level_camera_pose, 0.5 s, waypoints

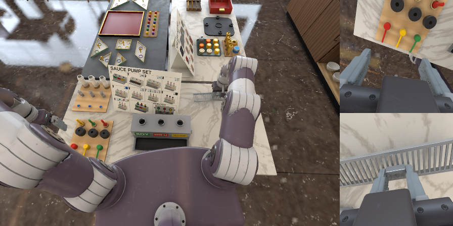R 303 839 568, 0 100 0, 100 0 5, 35. L -511 628 252, -1 100 -1, 99 1 15, 94. Base. Camera 1695, 0 89 46, 100 0 0
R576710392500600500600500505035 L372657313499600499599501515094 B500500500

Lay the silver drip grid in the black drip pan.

R550684367500600500585500553000
